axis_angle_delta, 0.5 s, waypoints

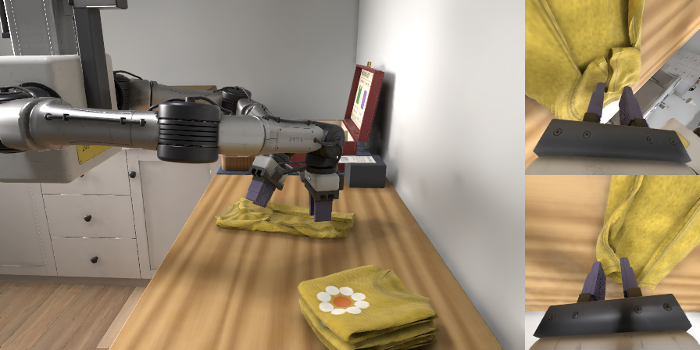R 641 -98 56, 0 1 -100, -23 97 1, 26. L 487 7 47, -38 -50 -77, -47 -62 63, 26. Base. Camera 575 -971 427, -7 95 -31, 100 7 -1

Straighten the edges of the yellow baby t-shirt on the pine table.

right position: 0.2 0.0 -3.5; rotation: -0.10 0.00 0.99 7.7
left position: -1.1 -1.4 -1.9; rotation: 0.77 -0.57 -0.30 2.4
base: 0.0 0.0 0.0
